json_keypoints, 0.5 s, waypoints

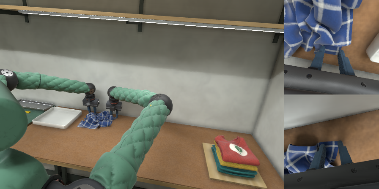R 999 -99 18, 20 1 -98, -4 -100 -2, 30. L 1011 73 20, 20 -3 -98, 5 100 -2, 32. Base. Camera -257 -395 680, 93 7 -35, 11 -99 7
{"right": {"points": [975.1, -100.7, 135.3, 1000.2, -74.6, 18.2, 998.0, -124.3, 17.2]}, "left": {"points": [987.0, 76.6, 137.7, 1012.3, 99.2, 19.7, 1009.6, 47.2, 20.6]}, "base": [0.0, 0.0, 0.000]}

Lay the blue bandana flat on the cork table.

{"right": {"points": [975.7, -100.7, 131.4, 1000.4, -74.7, 14.2, 998.3, -124.4, 13.3]}, "left": {"points": [987.2, 76.6, 131.0, 1013.2, 99.4, 13.2, 1010.4, 47.4, 14.0]}}
